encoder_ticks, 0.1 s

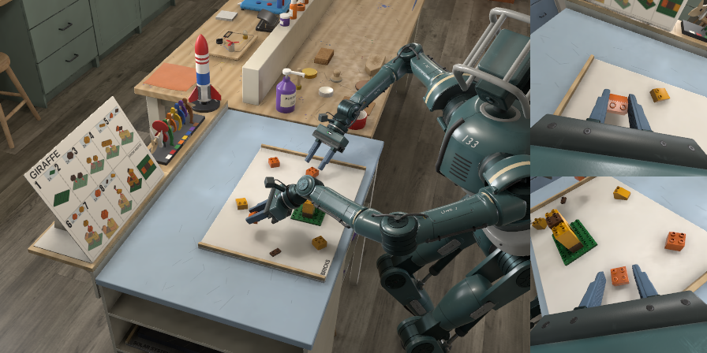R joints 52 87 -77 119 -97 22 -10, 444 -297 54, 58 47 -67, 63 -78 0, 48. L joints 78 11 -93 69 -143 48 61, 675 -24 80, 74 -24 -63, -31 -95 0, 31. Torso joints 307. Base. Camera 785 1240 1221, -9 -78 -62, -99 10 2
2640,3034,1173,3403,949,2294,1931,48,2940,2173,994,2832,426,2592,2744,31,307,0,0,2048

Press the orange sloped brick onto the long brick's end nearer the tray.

2640,3034,1173,3403,948,2294,1932,48,2951,2215,989,2885,502,2527,2633,0,307,0,0,2048
